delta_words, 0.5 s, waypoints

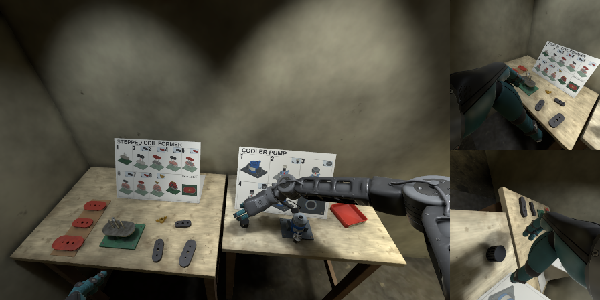R 92 699 478, -28 86 42, -86 -3 -51, 79, tips 14 0 125, 24 94 126, 6 93 125, -10 40 66. L -215 470 127, 30 78 55, 86 4 -51, 96, tips 15 12 123, 21 -106 124, 4 -106 125, -13 -107 122. Base. Camera 800, 0 62 79, 100 0 0

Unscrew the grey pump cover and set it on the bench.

R right 87 up 29 near 7 tipnear 13 cw 22 tipright 1 close 1t501501500i500500500m500501500r500500500 L right 0 B500500500
